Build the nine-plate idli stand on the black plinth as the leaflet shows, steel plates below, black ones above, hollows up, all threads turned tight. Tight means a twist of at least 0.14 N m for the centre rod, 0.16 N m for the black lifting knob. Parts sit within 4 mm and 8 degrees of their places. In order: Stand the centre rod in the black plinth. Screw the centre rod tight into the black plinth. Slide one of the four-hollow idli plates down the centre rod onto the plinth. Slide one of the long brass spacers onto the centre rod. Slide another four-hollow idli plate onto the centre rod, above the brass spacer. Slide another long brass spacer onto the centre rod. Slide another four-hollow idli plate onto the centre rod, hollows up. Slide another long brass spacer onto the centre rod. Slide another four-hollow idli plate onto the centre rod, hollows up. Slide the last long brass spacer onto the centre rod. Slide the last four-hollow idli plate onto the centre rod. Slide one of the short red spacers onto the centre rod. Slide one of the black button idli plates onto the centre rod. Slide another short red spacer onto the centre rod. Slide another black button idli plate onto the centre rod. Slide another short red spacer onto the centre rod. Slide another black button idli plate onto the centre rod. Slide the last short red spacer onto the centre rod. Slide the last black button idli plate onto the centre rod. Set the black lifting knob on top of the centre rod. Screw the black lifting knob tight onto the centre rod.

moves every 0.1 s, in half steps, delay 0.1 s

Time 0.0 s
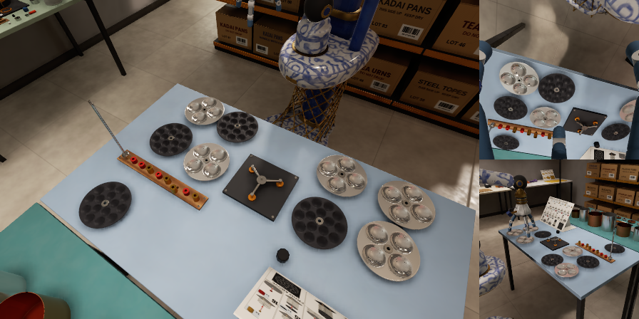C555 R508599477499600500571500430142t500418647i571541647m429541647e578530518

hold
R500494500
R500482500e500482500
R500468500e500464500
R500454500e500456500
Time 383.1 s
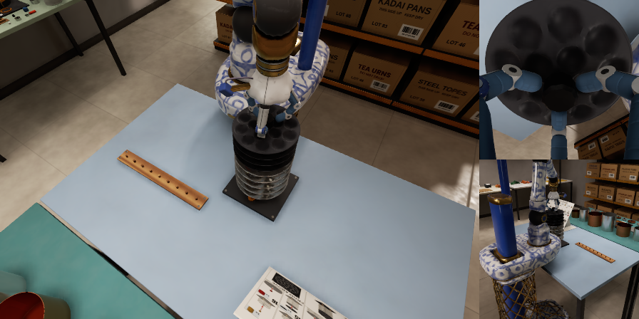C555 R511606353500600500525500597039t500472633i524514632m476514633e502508426

hold
hold
hold
hold
R499498502500504500500t500503500i498499500m502499500
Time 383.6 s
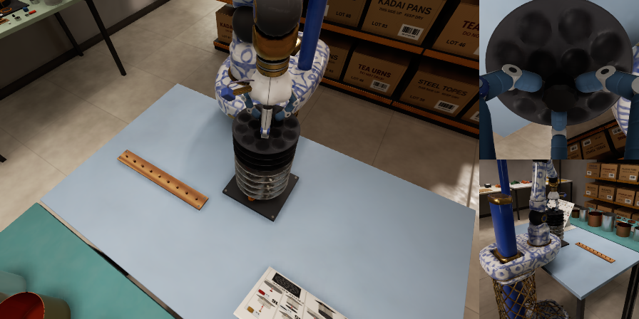C555 R511606353500600500516500599039t500472633i524514632m476514633e502508426

R499498502500506500500t500506500i496498500m504498500
R498500499500508500500i496498500
R498500499500510500500t500504500i496498500m504497500
R500500500500514500500t500498500i501500500m504497500
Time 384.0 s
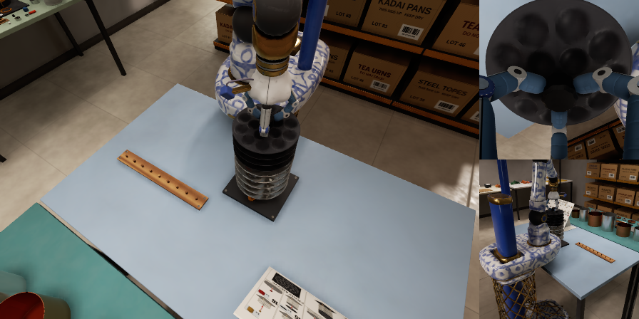C555 R511606353500600500521500598031t500477633i521512633m480512633e502508426

R501500503500518500500i501500500m504497500
R499500502500532500500t500501499i497498499m502499499
R498500499500550500500t500506497i492496496m504498497
R500500500500576500500
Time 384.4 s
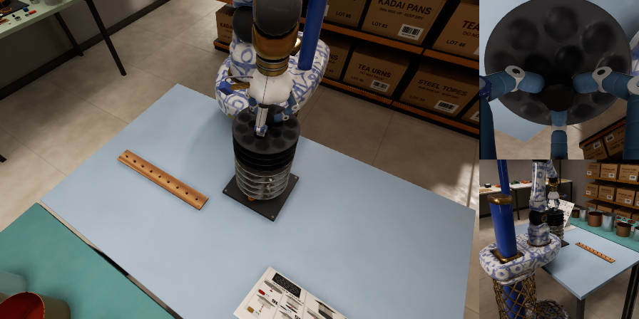C555 R511606353500600500539500592030t500475633i521511633m482511633e502508426

R500500500500596500500t500506497i493496496m505496496
R500498500500606500500i492496496m506495495
R500498500502608501500t500506497i491496495m507494495
R500500500502608501500t500507496i490495494m508493494
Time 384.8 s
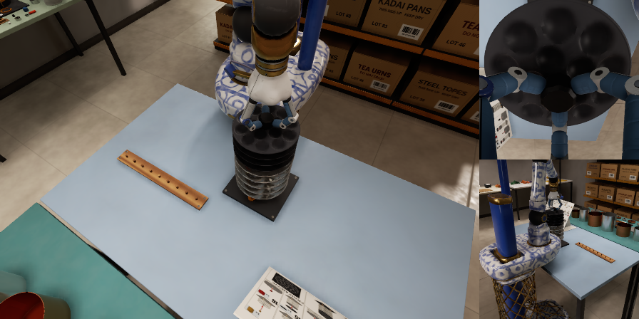C555 R511606353500600500590500545028t500477632i519511632m482511632e502508426

R500500500499608502500t500508496m509493494
R500498500499606502500
R500498500500606500500
R500498500500608500500
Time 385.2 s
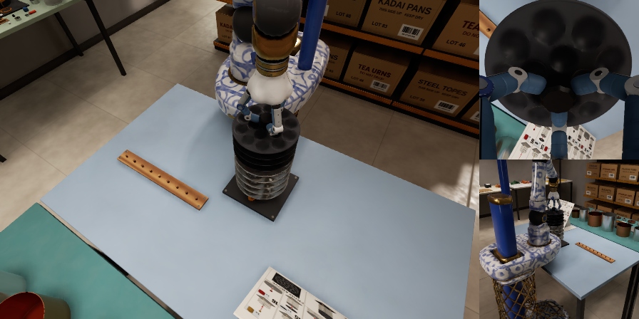C555 R511606353500600500591500458027t500477632i519511632m482510632e503508426

R499498502500608500500
R500498500500608500500
R502498501502608501500
R501498503502608501500
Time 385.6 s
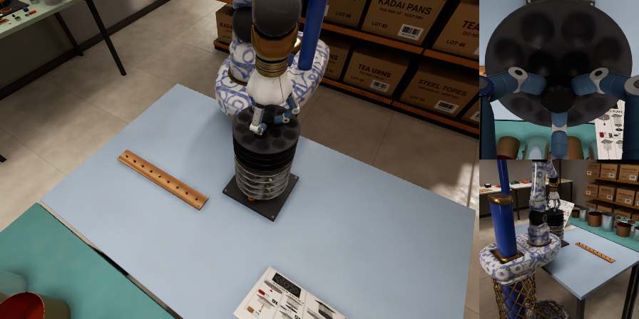C555 R511606353500600500533500406027t500477632i519511632m482510632e503508426

R501498503500608500500
R501498503499608502500
R502498501499608502500
R502498501499608502500t500507496m509492494
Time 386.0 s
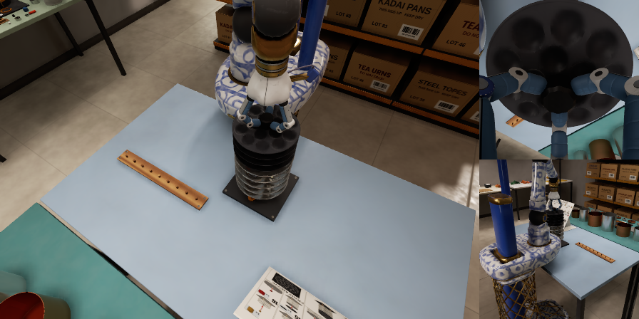C555 R511606353500600500464500407027t500478632i519511632m482511632e503508426

R501498503500608500500
R502498501500608500500
R502498501499608502500
R502498501499606502500
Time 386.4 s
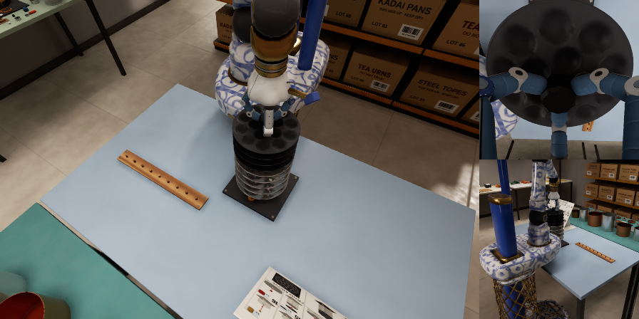C555 R511606353500600500405500470027t500478632i519511632m482511632e503508426

R502498501499608502500
R502498501499608502500
R502498501499608502500
R502498501500608500500
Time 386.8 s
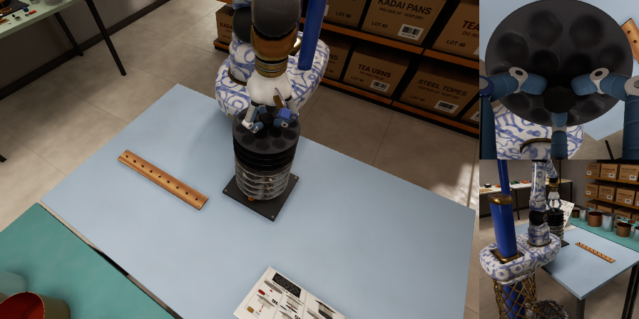C555 R510606353500600500408500538027t500478632i519511632m482511632e503508426

R502498501500604500500i491495495m509491493
R502498501501584503500
R502498501501562503500
R502498501500534500500
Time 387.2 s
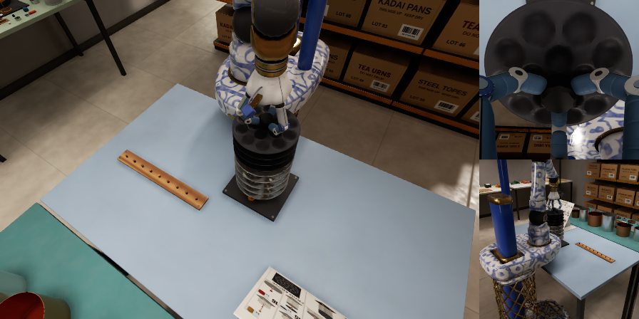C555 R510606353500600500457500590027t500478632i519511632m482510632e503508426

hold
hold
R503498499500494500500t500505497i493496496m507493495
R503498499500486500500t500502499i497499499m502498499
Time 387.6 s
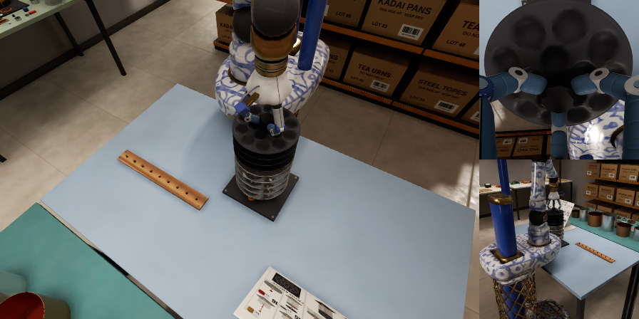C555 R510606353500600500461500592027t500477632i519511632m482510632e503508426

R502498501500474500500t500499500i501500500m499500500
R502498501500458500500t500499500i501500500m499501500
R502500501500430500500t500498500i502500500m499501500
R500500500500406500500t500498500i502500500m498501500
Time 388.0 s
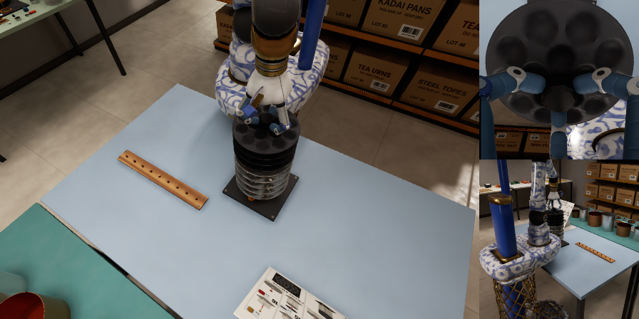C555 R511606353500600500433500575031t500476632i521512633m480511633e503508426

R500500500500394500500t500497500i503501500m497502500
R500500500500390500500t500497500i503501499
R500500500501392498500i502501499
R498500499501392498500i500501500m498501500
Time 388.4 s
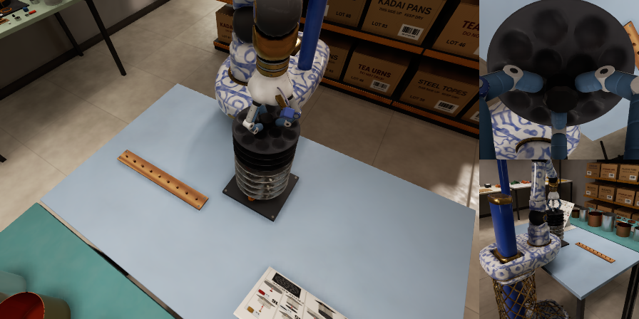C555 R511606353500600500401500514037t500473632i524513632m478513633e503508426

R500500500499392497500
R500498500499390497500
R500498500500392500500
R500500500500392500500
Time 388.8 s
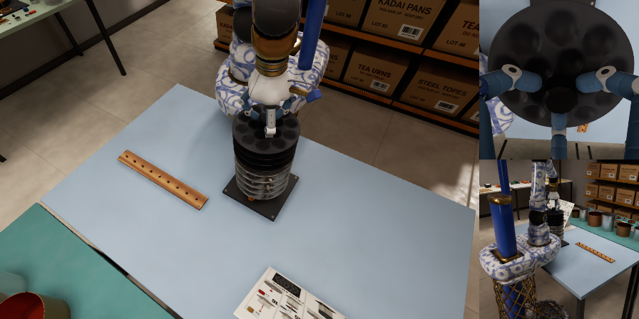C555 R511606353500600500428500431039t500472632i523514632m476514633e503508426

R500500500501392498500
R500500500501392498500
R498500499500392500500
R500500500500392500500
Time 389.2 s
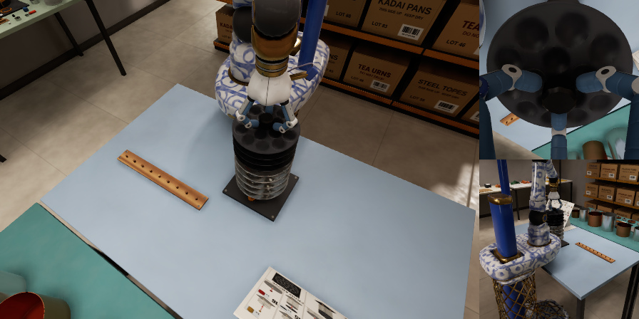C555 R511606353500600500500500400039t500472632i523514632m476514633e503508426

R500498500501392498500
R500500500501392498500
R500500500498392499500
R500500500498392499500
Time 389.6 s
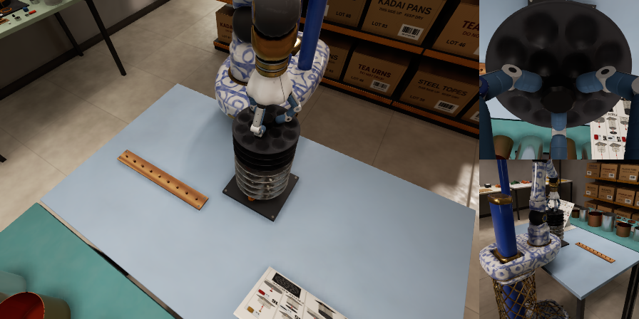C555 R511606353500600500572500430039t500472632i523514632m476514633e503508426

R500498500500392500500
R500500500500394500500
R500500500501412498500
R499500502501438498500
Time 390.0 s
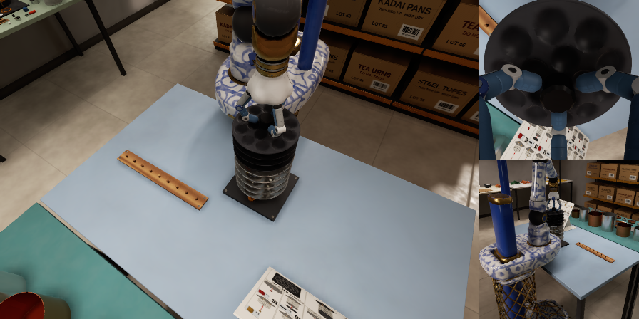C555 R511606353500600500600500497039t500472632i523514632m476514633e502508426

R500500500500468500500
hold
R500498500500498500500
hold
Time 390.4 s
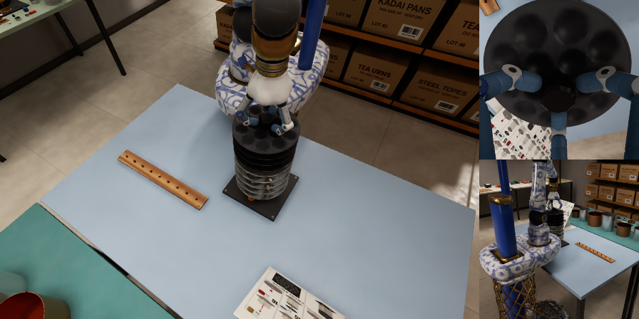C555 R511606353500600500599500512039t500472632i523514632m476514633e502508426

hold
R500500500500504500500t500504500i498498500m503499500
R500500500500508500500t500506500i496497500m505498500
R502500501500510500500m505497500
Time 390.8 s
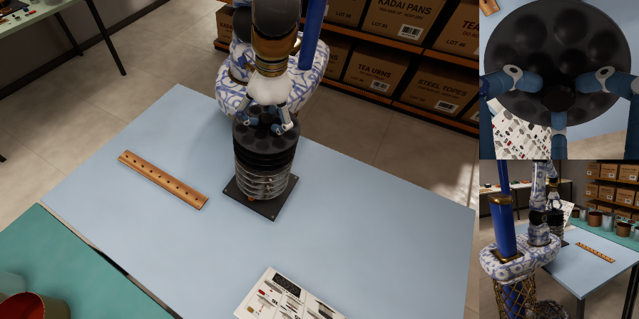C555 R511606353500600500599500510036t500474632i523513632m477513633e502508426

R502500501500510500500t500503500i496498500m505497500
R502500501500512500500t500498500i496498500m500499500
R500500500500518500500i498499500
R500500500500532500500t500503498i497498498m505497497
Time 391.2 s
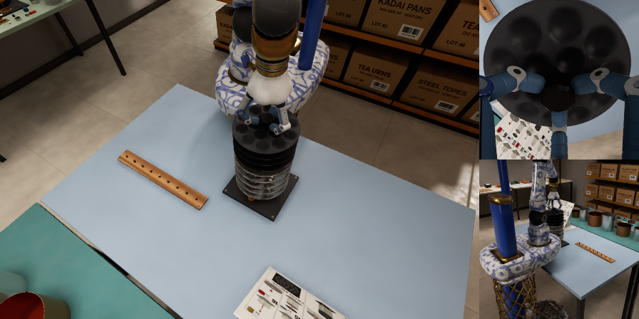C555 R511606353500600500600500502030t500475633i519511633m480512633e502508426

R500500500499550502500t500507497i494496496m509495495
R500500500499576502500t500507497m509495495
R500500500500596500500i493497496m508495495
R499498502502604501500t500507497i492496495m508494495
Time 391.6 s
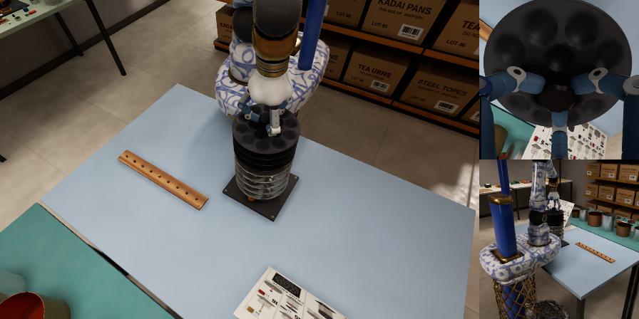C555 R511607353500600500591500458028t500476632i519510632m482511632e502508426

R501498503502606501500t500507496i491495494m509493494
R502500501500606500500t500508496i490495494m510493494
R501498503499606502500i491495494
R501498503499608502500t500507496
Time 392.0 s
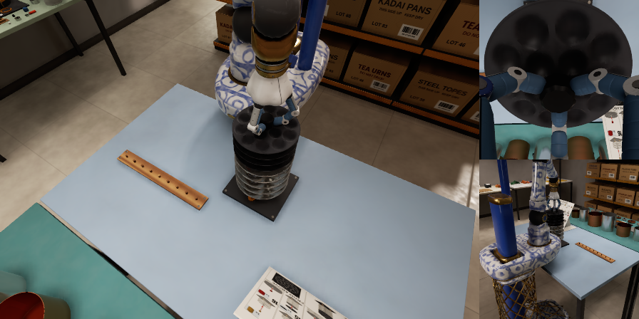C555 R511607353500600500535500406027t500477632i518510632m482511632e503508426

R502500501500608500500
R504498501500608500500
R504498501499604502500
R504498501499586502500
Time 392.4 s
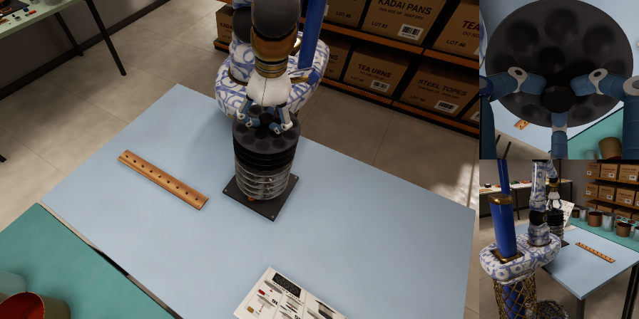C555 R511607353500600500457500410027t500477632i518511632m481511633e503508426

R504498501500568500500
R504500501500560500500m510492493
R504498501500558500500
R504498501500558500500
